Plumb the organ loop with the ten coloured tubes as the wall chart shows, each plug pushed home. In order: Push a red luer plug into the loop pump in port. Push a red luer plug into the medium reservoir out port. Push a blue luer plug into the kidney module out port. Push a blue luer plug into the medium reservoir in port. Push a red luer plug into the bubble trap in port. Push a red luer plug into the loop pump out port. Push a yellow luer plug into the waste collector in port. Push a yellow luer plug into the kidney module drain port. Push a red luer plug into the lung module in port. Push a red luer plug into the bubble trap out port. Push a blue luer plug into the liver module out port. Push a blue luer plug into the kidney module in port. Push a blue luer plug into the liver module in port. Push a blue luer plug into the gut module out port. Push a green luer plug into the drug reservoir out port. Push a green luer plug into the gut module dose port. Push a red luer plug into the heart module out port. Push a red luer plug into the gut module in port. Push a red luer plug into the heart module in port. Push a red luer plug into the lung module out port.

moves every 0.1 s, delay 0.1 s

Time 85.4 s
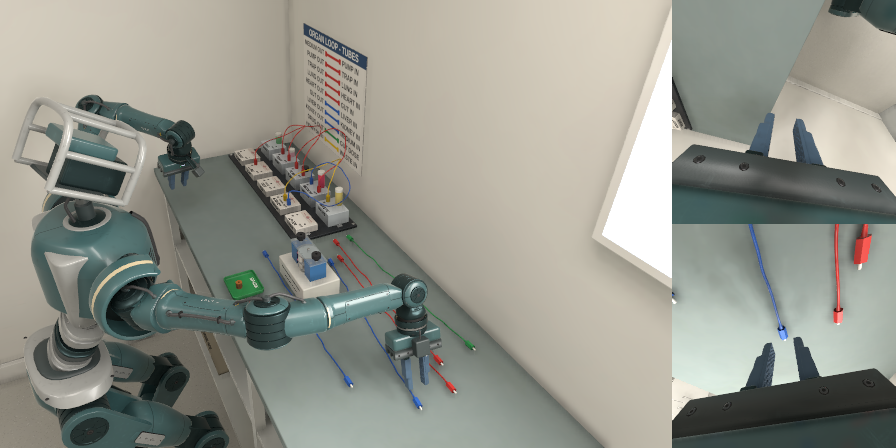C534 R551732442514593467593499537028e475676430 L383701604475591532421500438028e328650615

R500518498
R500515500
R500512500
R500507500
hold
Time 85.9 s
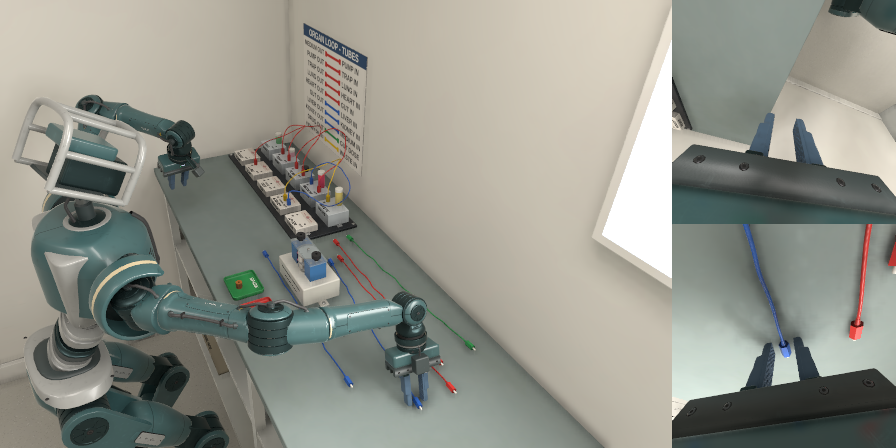C534 R551742441513593467593500538028e475680431 L383701604475591532421500438028e328650615

hold
hold
R500503500500500500472
hold
hold
hold
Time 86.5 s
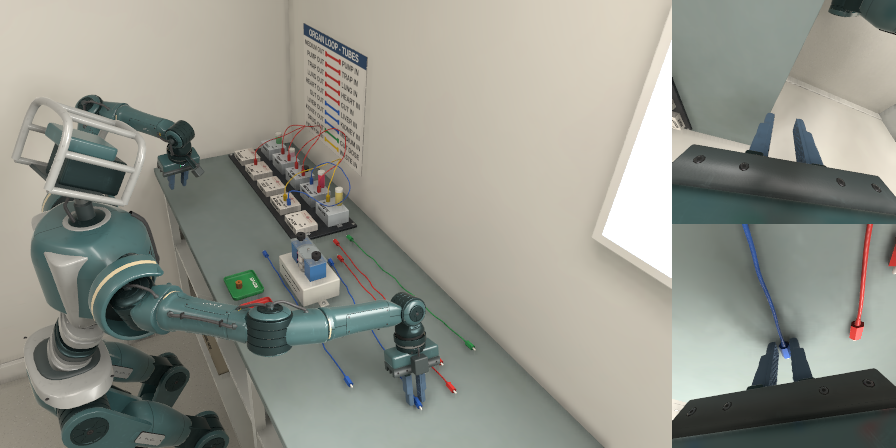C534 R551742441514593467593499537014e475680430 L383702604475591532421500438028e328650615

hold
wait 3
R500490500501501499500
R499476501503502496500
R497464502507504491500
R494458503509506487500
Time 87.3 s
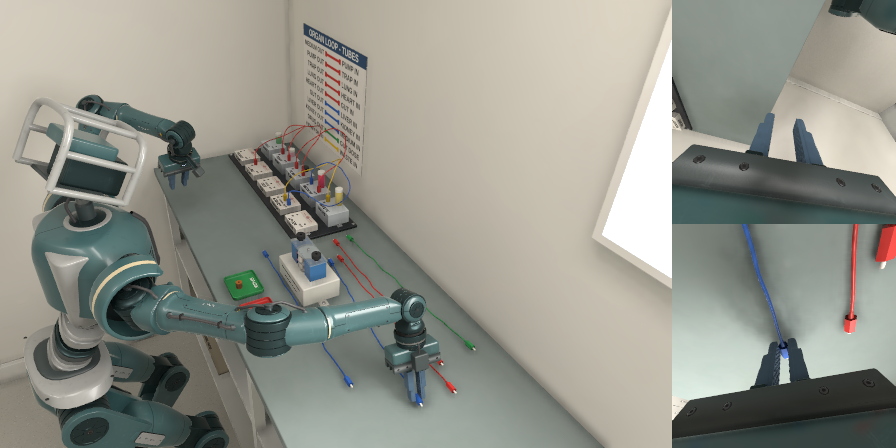C534 R551737441516594469593496536013e474679428 L383702604475591532421500438028e328650615

R491456504510507486500
R489456504511506486500
R487455504512505487500
R486454505512505487500
R485453507512505488500
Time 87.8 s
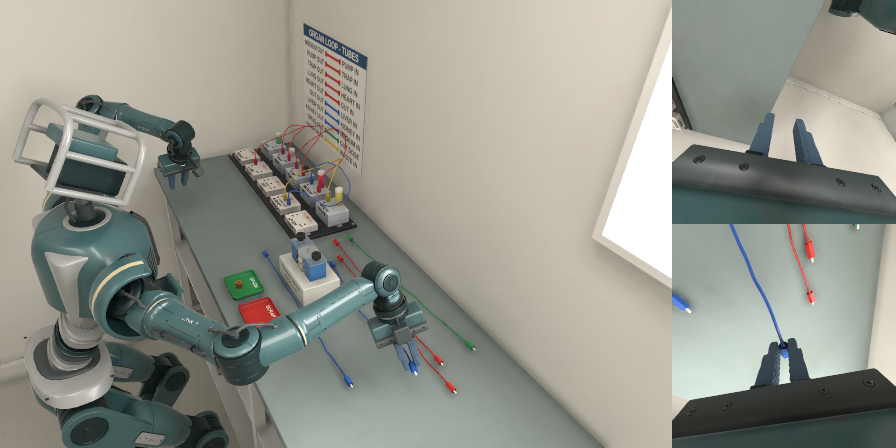C534 R546713443537591485592466522013e464678411 L383701604475591532421500438028e328650615

R484452507513505488500
R483451508514505489500
R482451509514504489500
R481452511514503490500
R480452512514503491500
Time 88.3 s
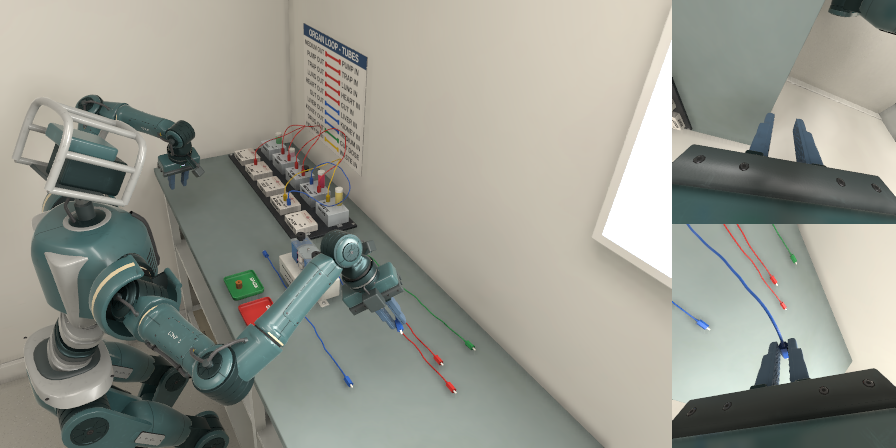C534 R537686447557582503582443502013e458681403 L383701604475591532421500438028e328650615

R479452513514503492500
R478452516515503492500
R477454518515503493500e498487501
R476456521515502494500
R475457524515502495500
